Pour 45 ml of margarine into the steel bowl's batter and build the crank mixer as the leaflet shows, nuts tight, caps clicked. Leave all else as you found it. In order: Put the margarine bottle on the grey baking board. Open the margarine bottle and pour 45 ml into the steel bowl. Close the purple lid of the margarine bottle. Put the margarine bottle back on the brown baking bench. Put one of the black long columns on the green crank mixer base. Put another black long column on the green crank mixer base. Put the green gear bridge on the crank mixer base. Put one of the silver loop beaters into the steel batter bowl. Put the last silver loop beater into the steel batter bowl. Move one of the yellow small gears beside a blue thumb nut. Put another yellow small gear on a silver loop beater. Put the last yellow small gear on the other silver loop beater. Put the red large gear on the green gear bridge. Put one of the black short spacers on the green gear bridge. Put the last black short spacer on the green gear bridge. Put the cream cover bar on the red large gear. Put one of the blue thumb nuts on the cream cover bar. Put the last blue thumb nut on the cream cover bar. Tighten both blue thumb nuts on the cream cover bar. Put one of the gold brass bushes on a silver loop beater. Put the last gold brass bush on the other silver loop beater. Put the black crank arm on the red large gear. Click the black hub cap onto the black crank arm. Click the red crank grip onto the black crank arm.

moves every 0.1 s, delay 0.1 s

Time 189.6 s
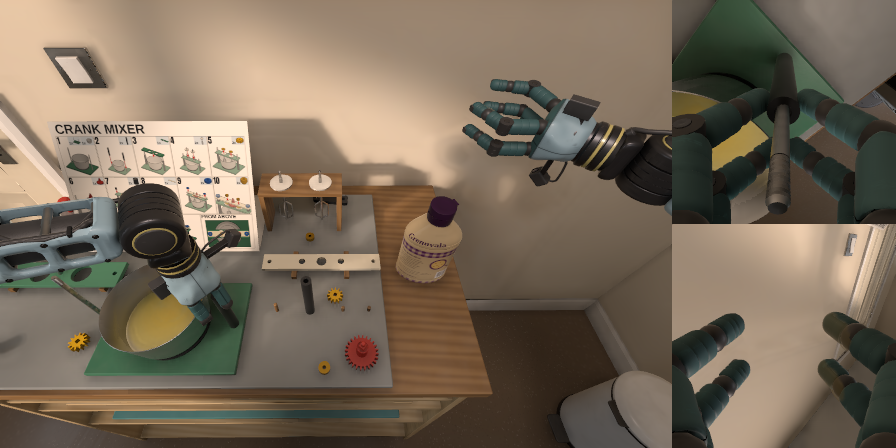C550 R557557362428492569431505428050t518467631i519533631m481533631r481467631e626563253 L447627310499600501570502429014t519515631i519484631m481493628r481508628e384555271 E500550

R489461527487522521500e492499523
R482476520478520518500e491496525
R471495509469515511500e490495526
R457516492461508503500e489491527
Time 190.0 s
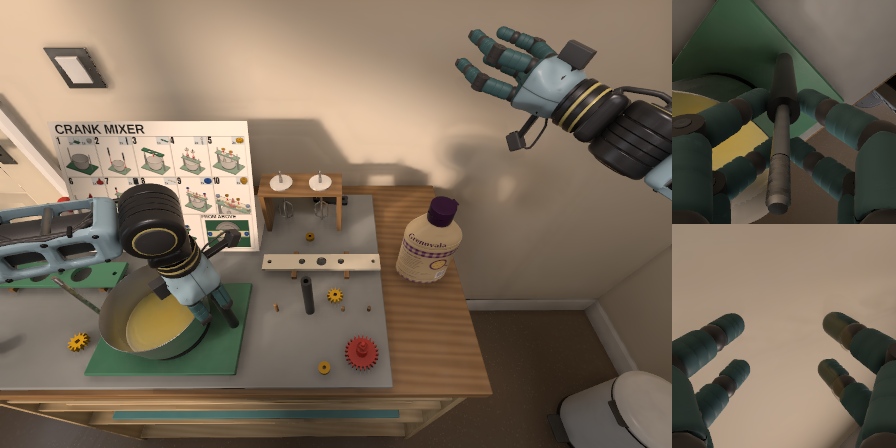C550 R552547371449495586418473450050t518467631i519533631m481533631r481467631e623562261 L447627310499600501570502429014t519515631i519484631m481493628r481508628e384555271 E500550

R445535470454500493500e487488529 Lt500494498i501510497r500499500
R441549448451492484500e486483529
R448558430450487477500e485482528
R463560420451485471500e482482529
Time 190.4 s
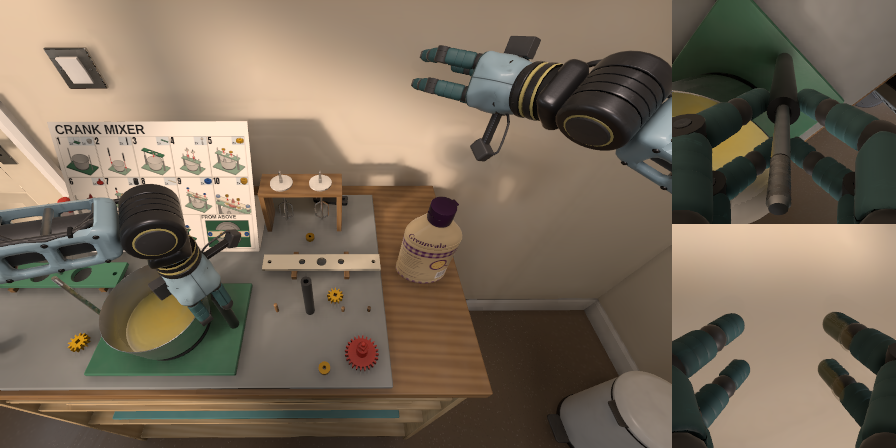C550 R535561359449542575415460465050t518467631i519533631m481533631r481467631e618557270 L447627310499600501570502429014t519515631i519484631m481493628r481508628e384555270 E500550

R482556418454485468500
R499547424458488467500
R512537434464491468500
R518526445470493469500
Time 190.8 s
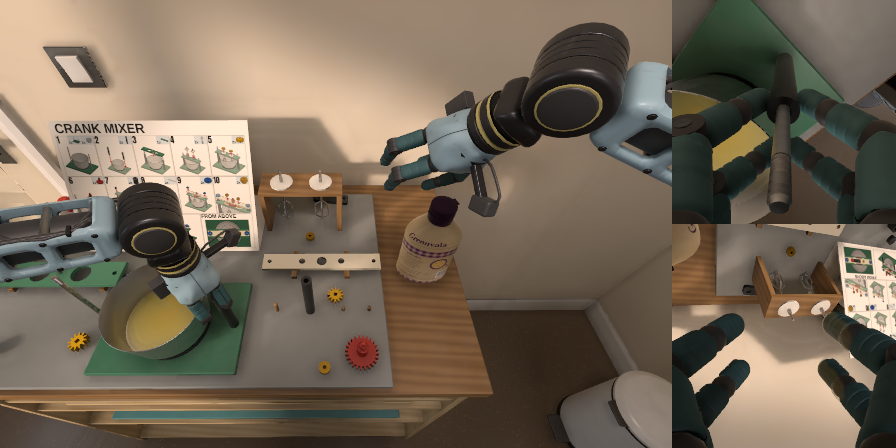C550 R529581331466589531408476469050t518467631i519533631m481533631r481467631e612552279 L448627310499600501570502429014t519515631i519484631m481493628r481508628e384555271 E500550

R520516457477495473500
R519508468483496478500
R514504479488498484500
R509501488493499491500
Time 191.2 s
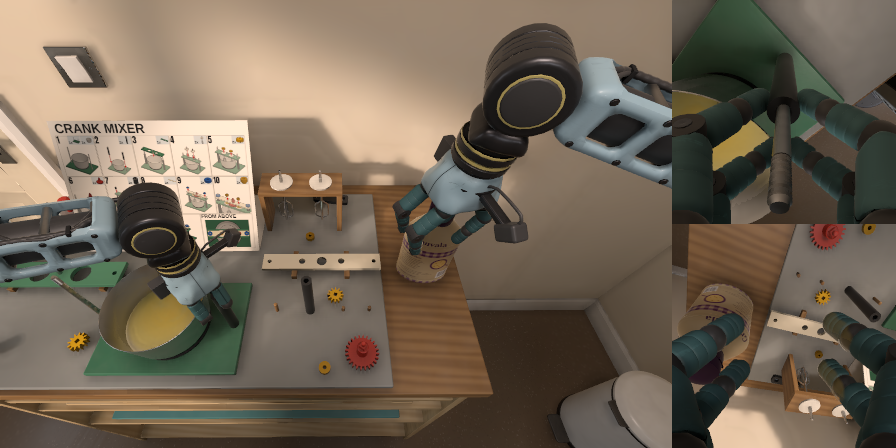C550 R537587314496600503406498466050t518467631i519533631m481533631r481467631e608550284 L448627310499600502570502429014t519515631i519484631m481493628r481508628e384555270 E500550

hold
hold
hold
hold
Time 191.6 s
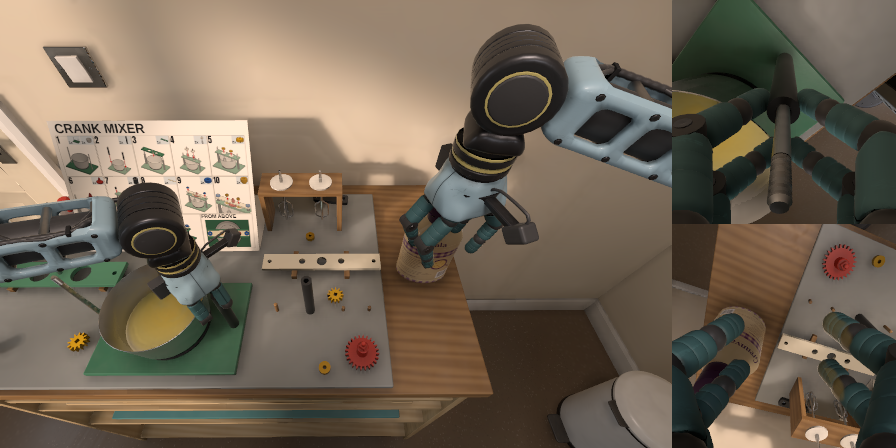C550 R538587313500600500406500466050t518467631i519533631m481533631r481467631e607550284 L448627310499600502570502429014t519515631i519484631m481493628r481508628e384555270 E500550

hold
hold
R500500499
hold
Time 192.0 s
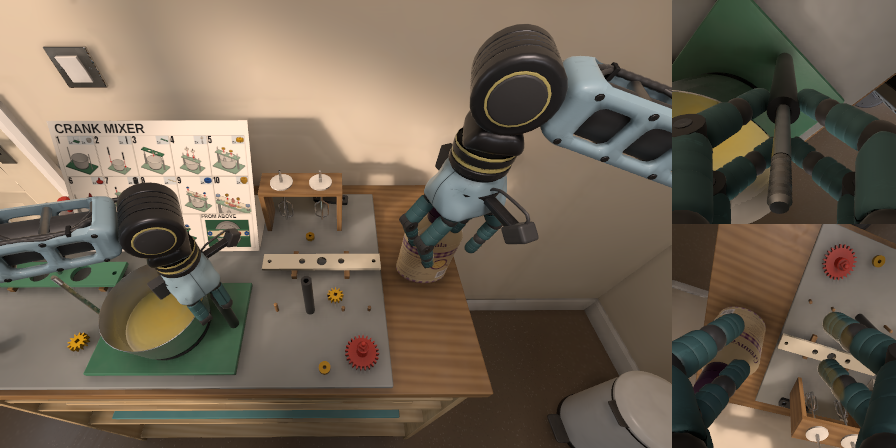C550 R538588313500600500406500466050t518467631i519533631m481533631r481467631e607550284 L448627310499600501570502429014t519515631i519484631m481493628r481508628e384555270 E500550

hold
R497502500t500505500i500495500m500495500r500505500 Lt500496499i500506498
R494504501500501500500 Lt500499500i500501500r500499500
R490507502500502500500t500501500i500498500m500498500r500502500 L500499498t500502500i500498500m500498500r500502500
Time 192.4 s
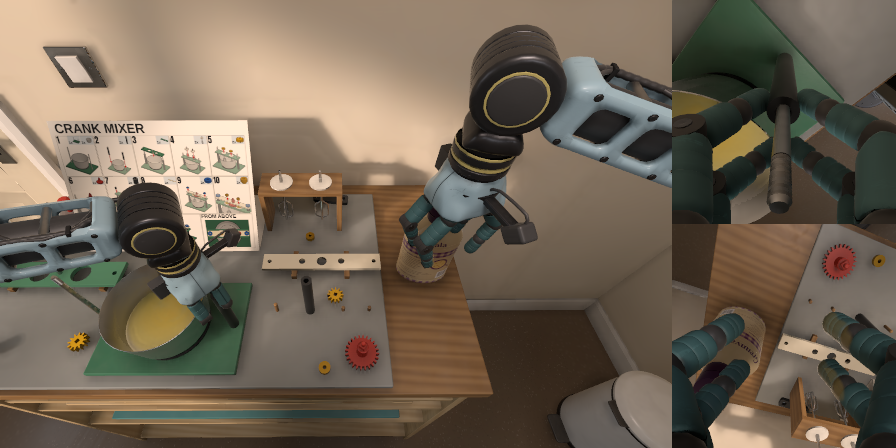C550 R537588313500600500406500467044t518470631i519530631m481530631r481470631e606550285 L448627310499600502570502429015t519515631i519484631m481493628r481508628e384555270 E500550

R488508502500503500500t500506499i500490498m500490498r500511498 L500497499t500504500i500496500m500496500r500504500
R486509503500503500500t500501500i500499500m500499500r500502500 L500485499t500509500i500492500m500489502r500511501
R484510503501503500500t500509498i500487497m500487497r500513497 L500471499t500508500i500492500m500487503r500512502
R483511503501503500500t500499501i500503501m500503501r500497501 L501455499t500505500i500495500m500488503r500511502
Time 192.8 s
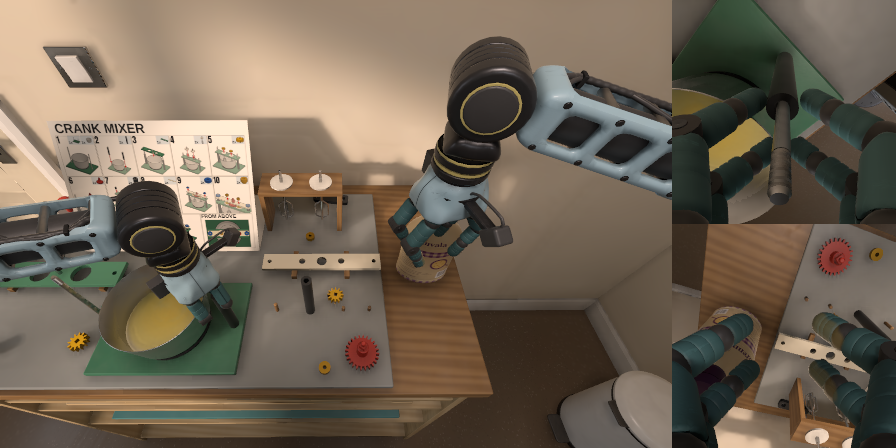C550 R533591315500600499405500470036t518473630i519526630m481525630r481475631e602551288 L447624310499600502570502429027t519522631i519478632m481487629r481514629e384554270 E500550

R482512503501503500500 L500448499500501501500m500492502r500507502e498482497
R482512503500504500500 L496453500500506501500m500495501r500505501e498484496
R482512504500504500500 L493465502500513500500i500501500e497488494
R482512504500504500500 L490479504500518500500m500498500
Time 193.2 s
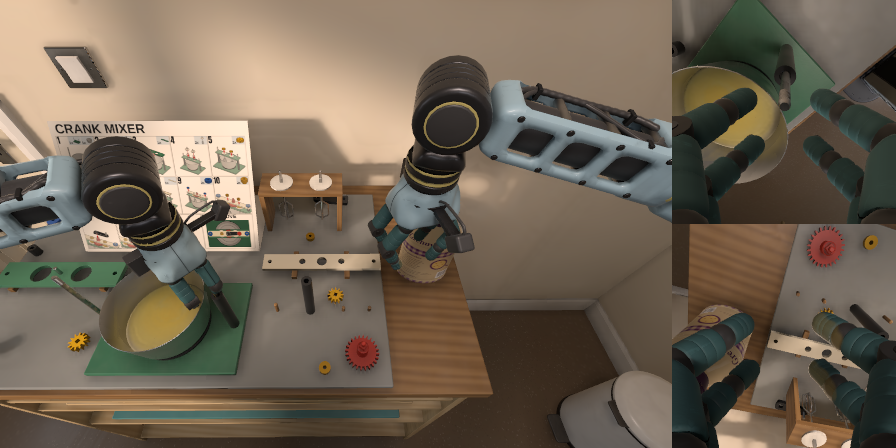C550 R526596317501600500403500475039t518473631i519528631m481527631r481473631e597553292 L446606311499600502565502424033t519525631i519475632m481477631r481523631e383549268 E500550

R481512504501504501500 L488488504500520500500
R481512503501504501500 L488494504499521500500
R482512503500503500500 L488495504499521500500
R482512504500503500500 L488495504500522501500
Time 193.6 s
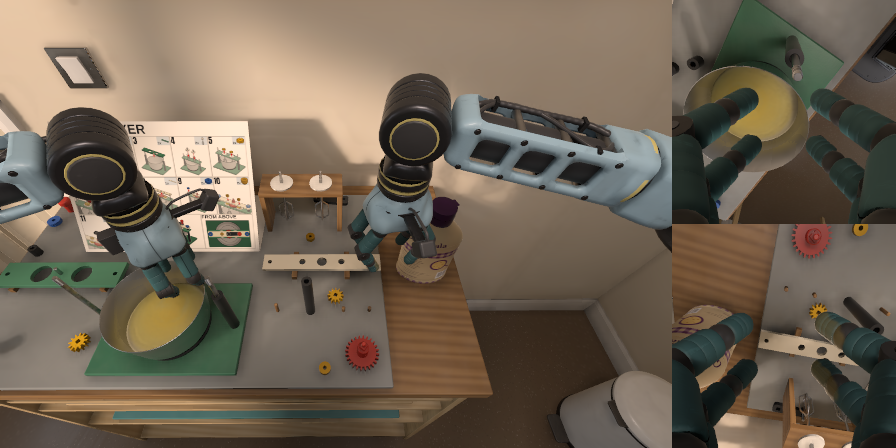C550 R520601318500600500402500479039t518473631i519528631m481528631r481472631e591555295 L443603312500600502547502412033t519525631i519476632m481476631r481524631e381549265 E500550

R482512504500504500500 L488495504500522501500
R482512504501504501500 L488495504500521500500
R482512503501504501500 L488496504500521500500
R482512503501503501500 L488496504500521500500
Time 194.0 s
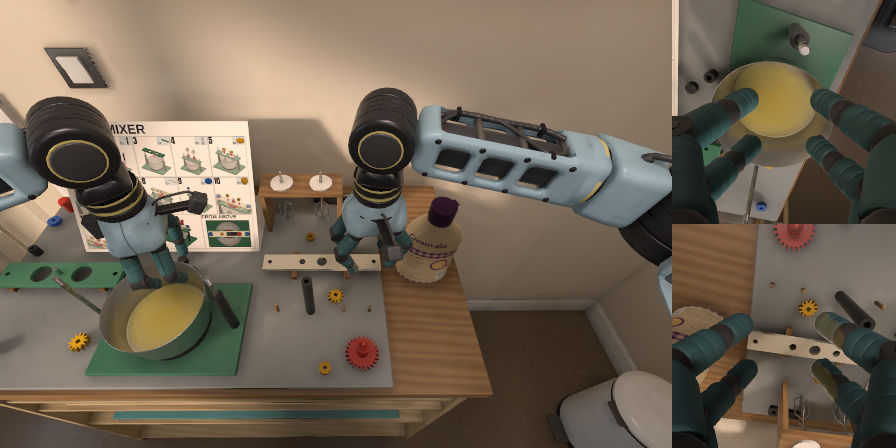C550 R512606320500600500401500484039t518473631i519528631m481528631r481472631e585557298 L437602314500600501518501402033t519525631i519476632m481476631r481524631e380549262 E500550

R482511504500503500500 L488495504500522501500
R482511504500503500500 L489495504500522501500
R482512504500504500500 L489495504500521500500
R483512503501504500500 L488495504500521500500
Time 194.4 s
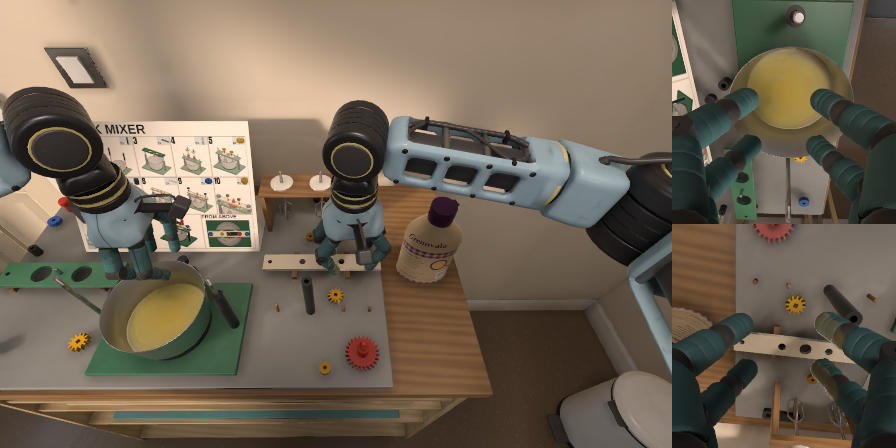C550 R506610322501600499401501487039t518473631i519528631m481528631r481472631e578559300 L433600316500600501494501400033t519525631i519476632m481476631r481524631e379549261 E500550

R483512504501504501500 L488495504500521500500
R482512504501504501500 L488495504500521501500
R482512504500504501500 L489495504500521501500
R483512503500503500500 L489495504500522501500
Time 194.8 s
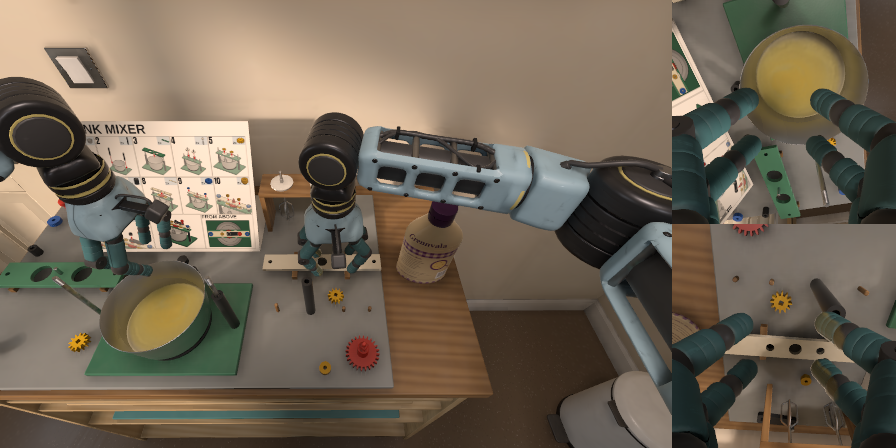C550 R499614324500600500400500492039t518473631i519528631m481528631r481472631e571561301 L429599318501600501468501405033t519525631i519476632m481476631r481524631e379550259 E500550

R484511503500503500500 L489495504500522500500
R485510503501503500500 L488495504500521500500
R486509503501503501500 L488495504500521500500
R488508502501503501500 L489495504500521501500e500497499
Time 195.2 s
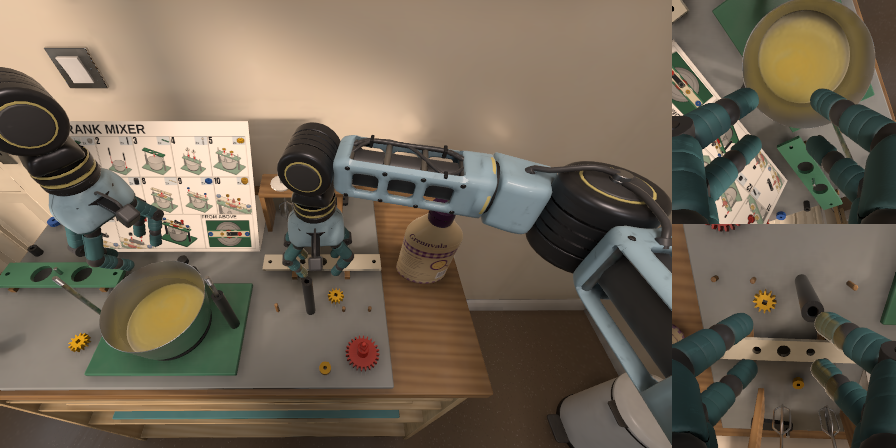C550 R493618325501600499400501496039t518473631i519528631m481528631r481472631e565563301 L424597320501600501444501417033t519525631i519476632m481476631r481524631e378550258 E500550

R490507501e488500501 L490495504500520501500e500496501
R492505501500502500500 L492495503500517501500
R494504501 L494496502500513500500
L497498501500508500500
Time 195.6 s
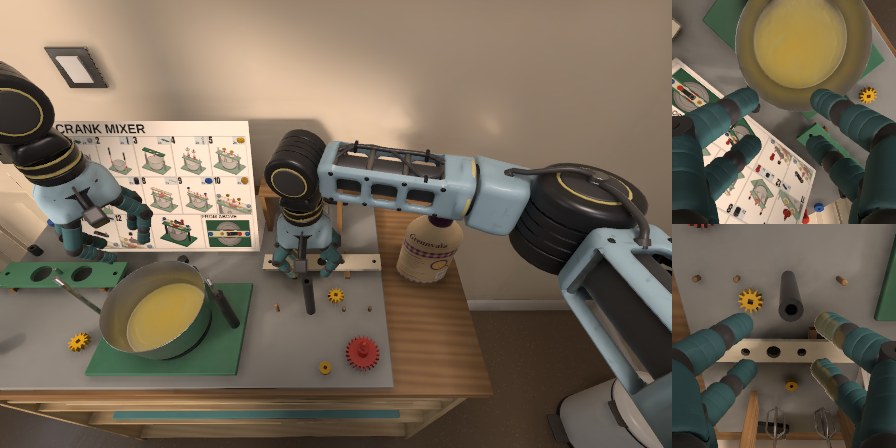C550 R489621326501600499400501499039t518473631i519528631m481528631r481472631e561563301 L421596321500600500426500433033t519525631i519476632m481476631r481524631e378549257 E500550

R499501499 L499499500
hold
hold
hold
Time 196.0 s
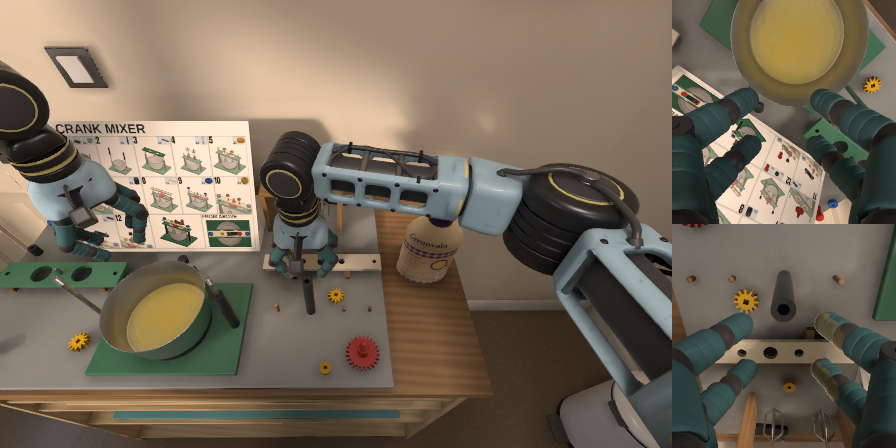C550 R489622327501600500400501499039t518473631i519528631m481528631r481472631e561563301 L420596322501600500423500436033t519525631i519476632m481476631r481524631e379549257 E500550

hold
L502499498
R502499499
hold
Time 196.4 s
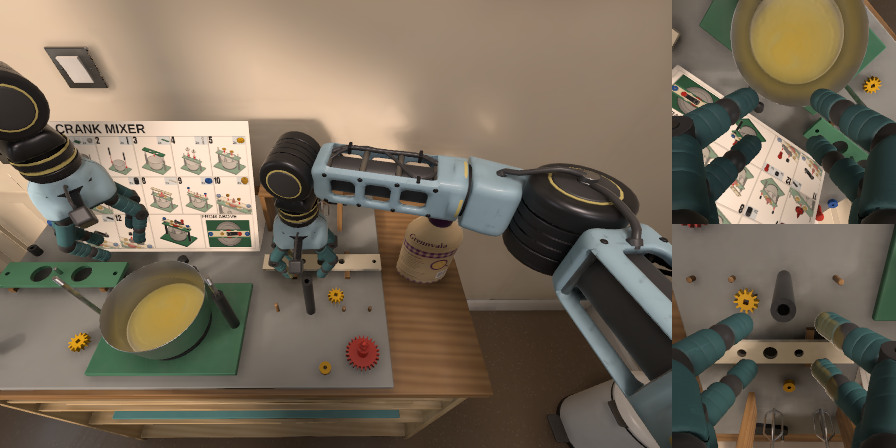C550 R489622327501600500400501499039t518473631i519528631m481528631r481472631e561563301 L420596322501600500423500436033t519525631i519476632m481476631r481524631e378549257 E500550

L502499499
hold
hold
hold
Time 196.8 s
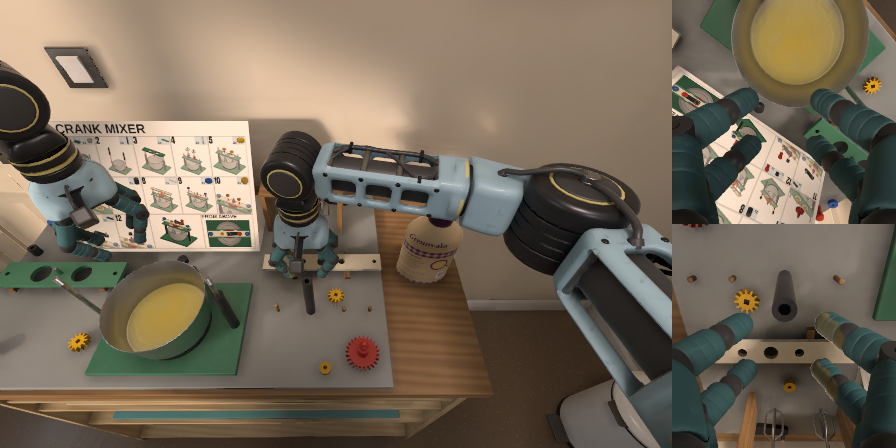C550 R489621327501600500400501499039t518473631i519528631m481528631r481472631e561563301 L420596322501600500423500436033t519525631i519476632m481476631r481524631e378549258 E500550

R501509499
R501519498501500501500
R501525498
R501522499
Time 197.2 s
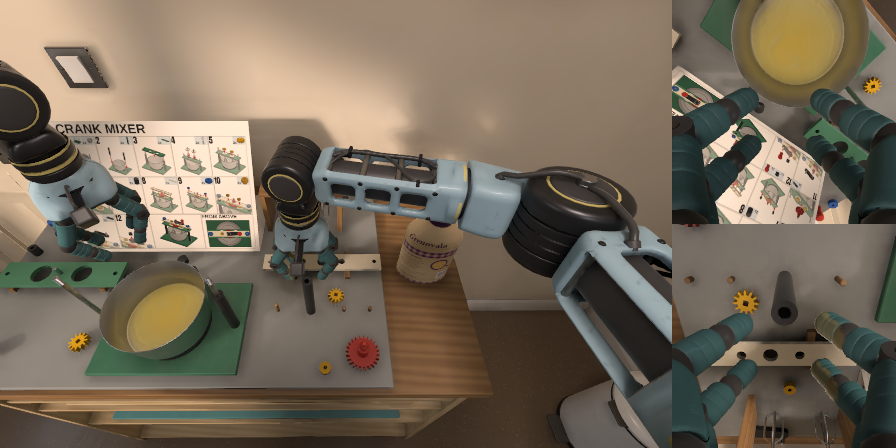C550 R489627327500600500400500499039t518473631i519528631m481528631r481472631e561566301 L420596322501600500423500436033t519525631i519476632m481476631r481524631e379549258 E500550

R501514499
R501506499
hold
hold
